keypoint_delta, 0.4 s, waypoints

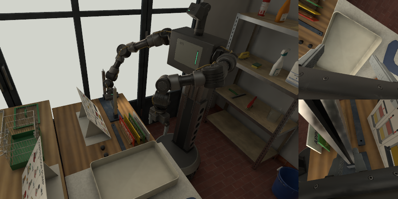R -213 1039 1300, 35 64 -68, -89 0 -46, 24. L 108 784 817, 0 100 0, 68 0 -73, 110. Base. Camera 1165, 4 59 81, 100 -7 0

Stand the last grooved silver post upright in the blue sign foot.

R500501500527499514472500486 L500500500 B500500500
